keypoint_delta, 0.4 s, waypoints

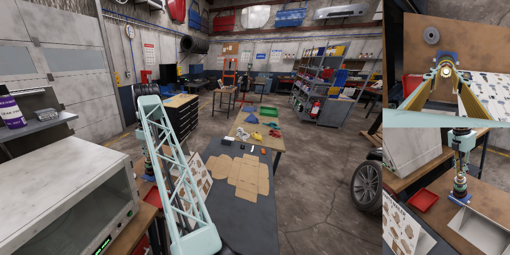R -373 737 1034, 0 100 0, 42 0 91, 35. Camera 989, 0 43 90, 100 0 0

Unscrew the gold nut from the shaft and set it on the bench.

R500500500527500507473500493
